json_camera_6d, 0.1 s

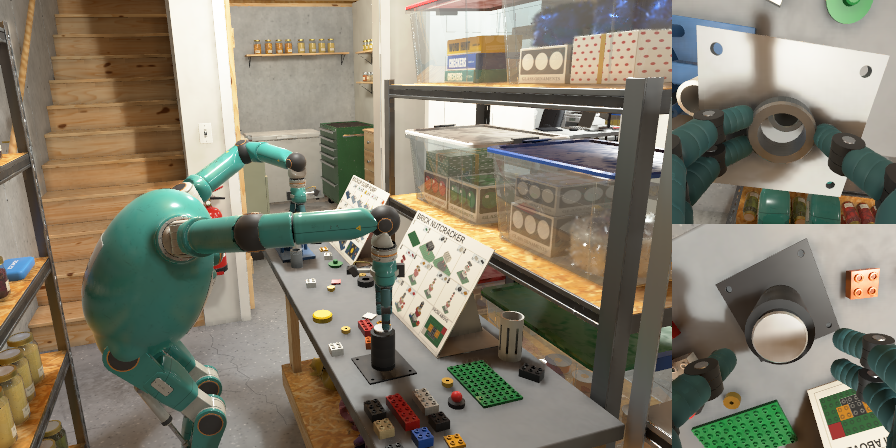R 115 218 1228, 4 96 28, 5 -28 96, 65, tips 0 -42 146, 12 41 147, -12 40 146. L -133 6 1920, 4 96 27, 38 23 -89, 40, tips 0 29 145, 12 -28 146, -12 -29 146. Base. Camera 683, -3 -96 -27
{"right": {"position": [0.115, 0.218, 1.228], "rotation": [-0.998, 0.021, 0.053, 0.045, -0.283, 0.958], "gripper": 0.065, "thumb": [0.000, -0.042, 0.146], "index": [0.012, 0.041, 0.147], "middle": [-0.012, 0.040, 0.146]}, "left": {"position": [-0.133, 0.006, 1.920], "rotation": [0.923, -0.136, 0.360, 0.383, 0.234, -0.894], "gripper": 0.040, "thumb": [0.000, 0.029, 0.145], "index": [0.012, -0.028, 0.146], "middle": [-0.012, -0.029, 0.146]}, "base": [0.000, 0.000, 0.000]}

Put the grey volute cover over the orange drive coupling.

{"right": {"position": [0.115, 0.219, 1.228], "rotation": [-0.998, 0.021, 0.053, 0.045, -0.282, 0.958], "gripper": 0.065, "thumb": [0.000, -0.042, 0.146], "index": [0.012, 0.041, 0.146], "middle": [-0.012, 0.041, 0.146]}, "left": {"position": [-0.145, -0.016, 1.966], "rotation": [0.923, -0.134, 0.361, 0.383, 0.239, -0.892], "gripper": 0.025, "thumb": [0.000, 0.015, 0.142], "index": [0.012, -0.018, 0.144], "middle": [-0.012, -0.019, 0.144]}, "base": [0.000, 0.000, 0.000]}
